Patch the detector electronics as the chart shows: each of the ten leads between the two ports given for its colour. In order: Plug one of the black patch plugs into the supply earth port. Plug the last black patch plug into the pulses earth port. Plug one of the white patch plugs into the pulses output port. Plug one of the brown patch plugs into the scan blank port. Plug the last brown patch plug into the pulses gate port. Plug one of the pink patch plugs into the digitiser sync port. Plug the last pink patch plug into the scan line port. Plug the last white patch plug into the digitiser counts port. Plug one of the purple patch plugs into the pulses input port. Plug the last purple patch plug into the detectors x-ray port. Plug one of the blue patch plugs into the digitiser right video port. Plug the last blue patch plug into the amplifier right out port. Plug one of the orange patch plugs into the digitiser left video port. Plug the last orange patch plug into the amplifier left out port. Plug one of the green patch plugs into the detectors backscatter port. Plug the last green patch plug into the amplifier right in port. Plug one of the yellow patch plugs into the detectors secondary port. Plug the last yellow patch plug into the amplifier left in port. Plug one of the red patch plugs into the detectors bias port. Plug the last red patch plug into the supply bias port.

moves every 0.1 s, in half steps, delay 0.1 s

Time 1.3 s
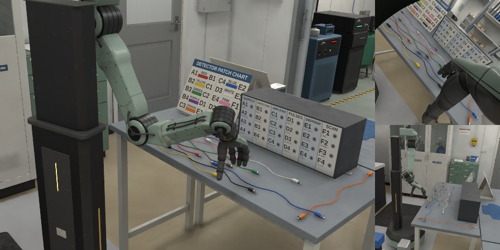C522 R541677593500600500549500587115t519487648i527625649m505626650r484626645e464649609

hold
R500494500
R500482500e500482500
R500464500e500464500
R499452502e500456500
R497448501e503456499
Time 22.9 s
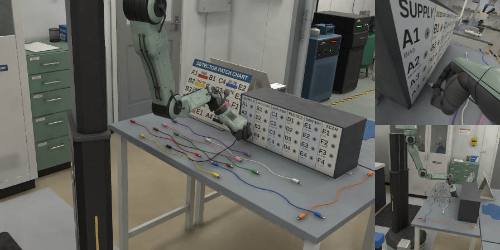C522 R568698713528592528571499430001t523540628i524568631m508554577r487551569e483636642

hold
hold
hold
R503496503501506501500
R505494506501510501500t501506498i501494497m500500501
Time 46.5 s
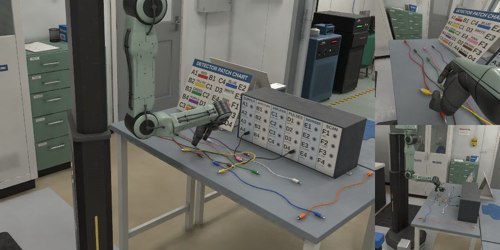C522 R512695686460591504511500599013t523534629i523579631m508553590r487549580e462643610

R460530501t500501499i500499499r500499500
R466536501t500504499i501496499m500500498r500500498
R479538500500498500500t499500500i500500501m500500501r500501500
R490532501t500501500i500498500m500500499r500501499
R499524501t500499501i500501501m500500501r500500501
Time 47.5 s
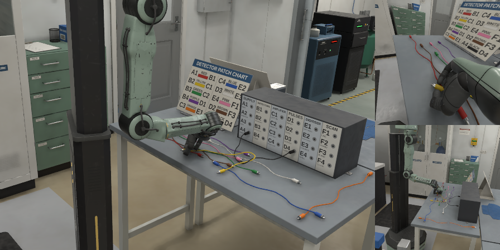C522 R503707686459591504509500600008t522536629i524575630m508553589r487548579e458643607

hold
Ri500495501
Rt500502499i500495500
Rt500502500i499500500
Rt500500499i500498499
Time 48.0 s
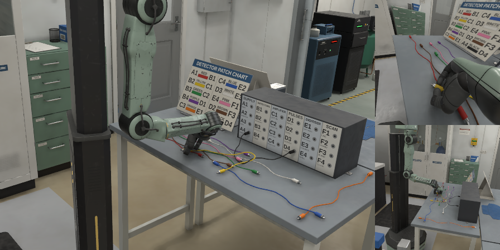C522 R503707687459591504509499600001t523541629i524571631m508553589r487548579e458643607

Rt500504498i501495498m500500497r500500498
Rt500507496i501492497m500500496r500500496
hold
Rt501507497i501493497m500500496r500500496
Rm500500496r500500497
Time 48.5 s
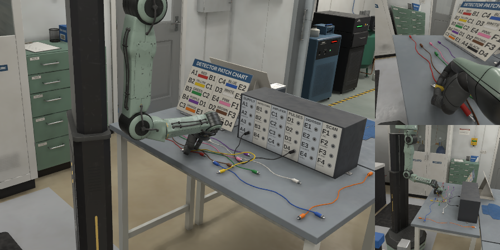C522 R503707687459591504509500600000t522542628i524569630m508553586r487548576e458643607

Rm500500496r500500497
Ri501493497m500500496r500501497
Rt501507497m500500496r500501497
hold
Rm500500497r500501497
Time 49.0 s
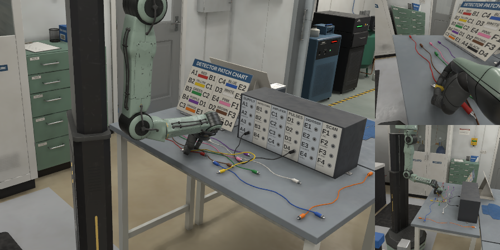C522 R503707687459591504509500600000t522543628i524569630m508553580r487549571e458643607

hold
Rm500501498r500501498
R500496500501500501500
R500480500505496503500r500502499
R501460504512490505500
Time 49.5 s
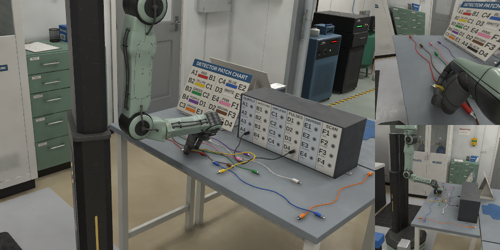C522 R503707687459591504509499600000t522543628i524569630m508554576r487551568e458643607

R500434508516486509500
R499420511518486511500
R498422513515488508500
R495440510508492506500
R497468505504496504500
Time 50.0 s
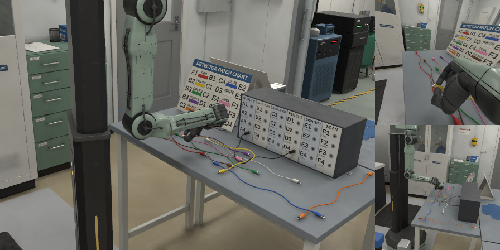C522 R502689689452587512499485599000t522543628i524569630m508554576r487552567e461643609

R499490501
hold
hold
hold
hold
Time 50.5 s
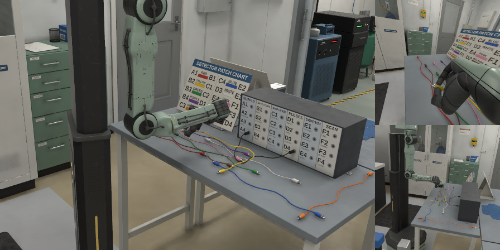C522 R502685690451586513497484599000t522543628i524569630m508554576r487552567e461643610

hold
hold
hold
hold
hold
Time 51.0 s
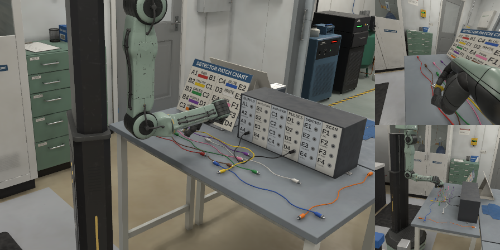C522 R502685690450586513497484599000t522543628i524569630m508554576r487552567e461643610

hold
hold
hold
hold
hold
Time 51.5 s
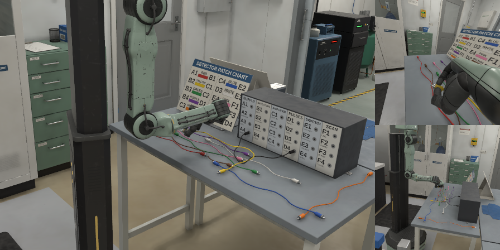C522 R502685690450586513497484599000t522543628i524569630m508554576r487552567e461643610

hold
hold
hold
hold
hold
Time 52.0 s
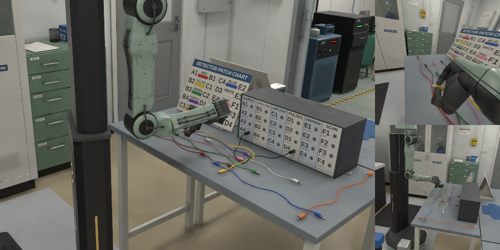C522 R502685690450586513497484599000t522543628i524569630m508554576r487552567e461643610

R497478505503498500500
R494454511504496502500
R492436512507498502500
R491426514510498502500
R488420516511498501500
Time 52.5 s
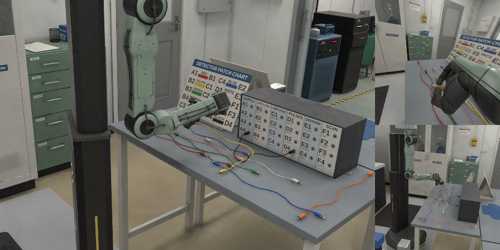C522 R500674692450585516496479598000t522543628i524569630m508554576r487552567e462643610

R486420518513500502500
R485422516513500502500
R485422516513500502500
R485422516510500502500
R482422516507498502500
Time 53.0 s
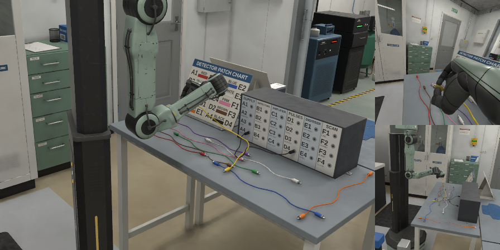C522 R496649698449582526496468595000t522543628i524569630m508554576r487552567e463643611

R481422517
R482422516503500503500
R481422517502500506500
R481424517501498507500
R479424516501496510500
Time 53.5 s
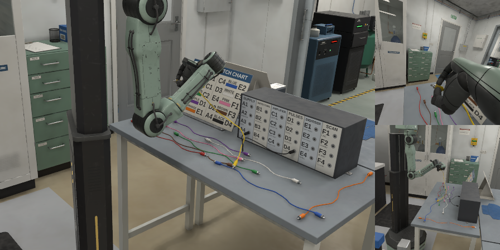C522 R491630702447581527496466594000t522543628i524569630m508554576r487552567e469643615

R479424516501494513500
R479424516501494516500
R478424517500494518500
R476426516500494518500
R475426514499494517500
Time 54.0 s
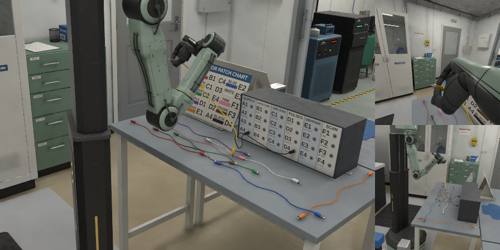C522 R485608706436573524496466594000t522543628i524569630m508554576r487552567e480641625

R475426514499494517500
R475426514501494516500
R475426514501494516500
R474426513501496513500
R475432511501498507500
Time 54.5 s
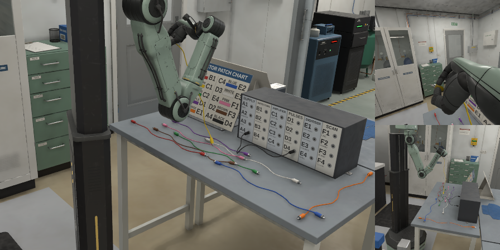C522 R477587710425563519495466594000t522543628i524569630m508554576r487552567e491636637

R478442509501498504500
R483458507
R490472504500500503500
R494486500
hold
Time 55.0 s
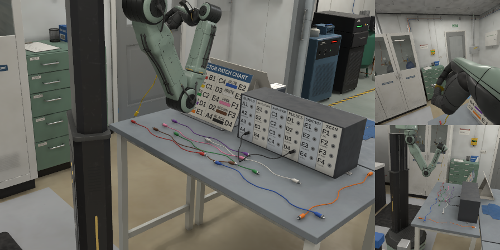C522 R472574712423561518496466594000t522543628i524569630m508554576r487552567e497631648

R500500500
hold
hold
hold
hold
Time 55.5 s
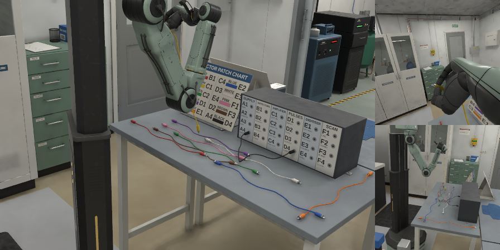C522 R472574712422560518496466594000t522543628i524569630m508554576r487552567e497631647

hold
hold
hold
hold
hold
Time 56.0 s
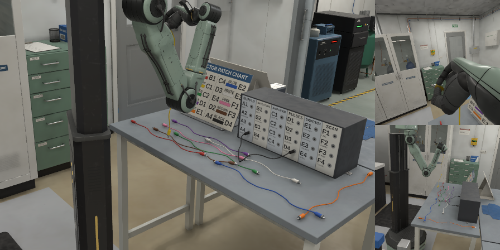C522 R472574712422560518496466594000t522543628i524569630m508554576r487552567e497631647

hold
hold
hold
hold
hold
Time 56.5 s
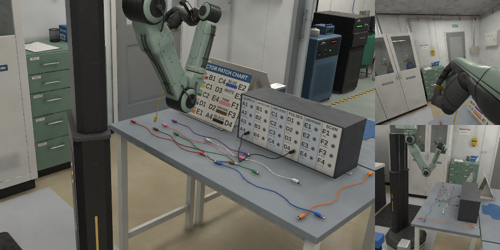C522 R472574712422560518496466594000t522543628i524569630m508554576r487552567e497631647

hold
hold
hold
hold
hold
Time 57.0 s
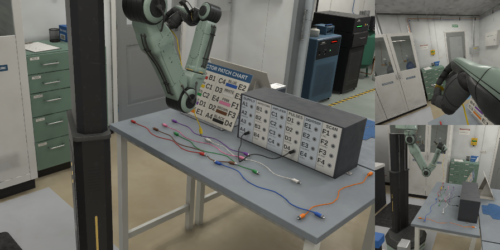C522 R472574712422560518496466594000t522543628i524569630m508554576r487552567e497631647

hold
hold
hold
hold
hold
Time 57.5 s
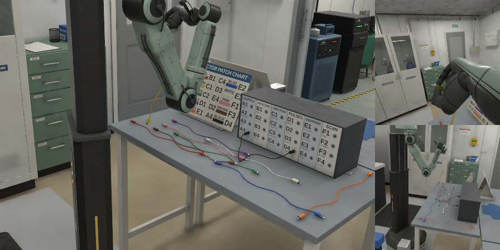C522 R472574712422560518496466594000t522543628i524569630m508554576r487552567e497631647

hold
hold
hold
hold
hold
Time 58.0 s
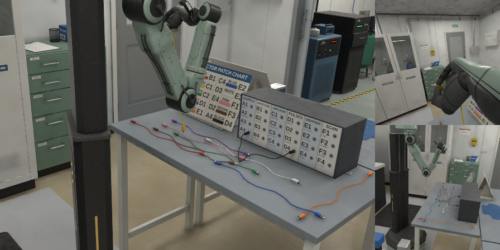C522 R472574712422560518496466594000t522543628i524569630m508554576r487552567e497631647

hold
hold
hold
hold
hold
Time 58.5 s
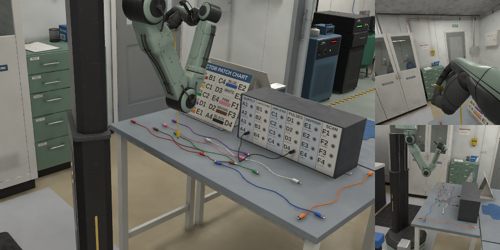C522 R472574712422560518496466594000t522543628i524569630m508554576r487552567e497631647

hold
hold
hold
hold
hold
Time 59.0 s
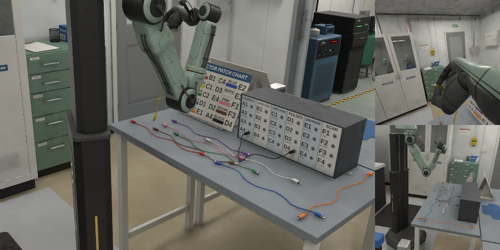C522 R472574712422560518496466594000t522543628i524569630m508554576r487552567e497631647

hold
hold
hold
hold
hold
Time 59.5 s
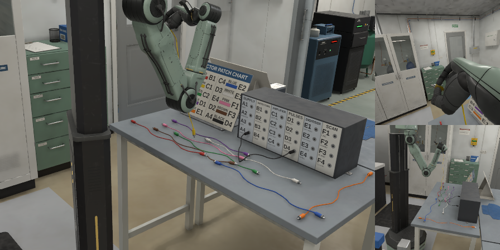C522 R472574712422560518496466594000t522543628i524569630m508554576r487552567e497631647

hold
hold
hold
hold
hold
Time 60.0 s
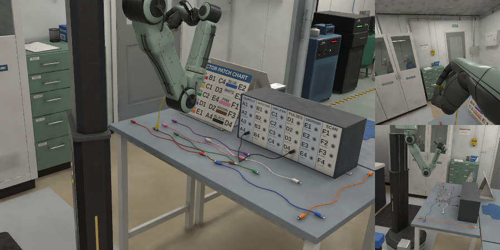C522 R472574712422560518496466594000t522543628i524569630m508554576r487552567e497631647

Ri502492496
hold
hold
hold
hold
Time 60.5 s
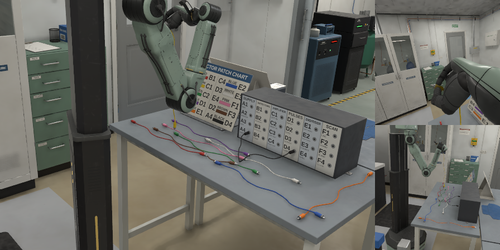C522 R472574712422560518496466594000t522543628i525569630m508554576r487552567e497631647

hold
hold
hold
hold
hold
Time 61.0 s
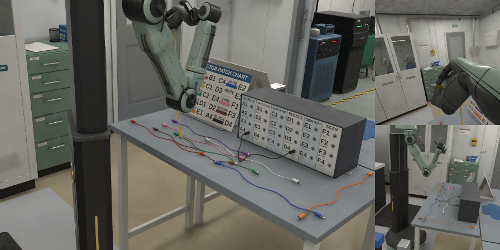C522 R472574712422560518496466594000t522543628i525569630m508554576r487552567e497631647

hold
hold
hold
Rt501504498i500495497
Rt501502499i500497498
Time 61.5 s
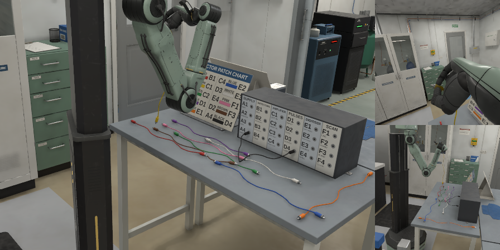C522 R472574712422560518496466594000t522543628i525569630m508554576r487552567e497631647

Rr500499501
Rm500500501
Rr500499502
hold
Rt500504499i500496499
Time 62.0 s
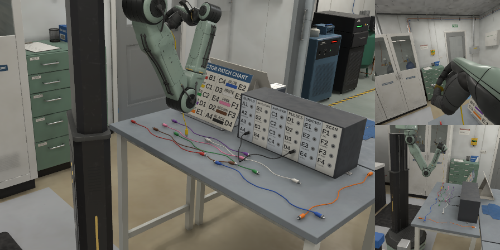C522 R472574712422560518496466594000t523542628i525569630m508554577r487551569e497631647

Rr500500499
Rm500500499
Rt501505499i501495498
Rt501505498r500501499
Ri501495497
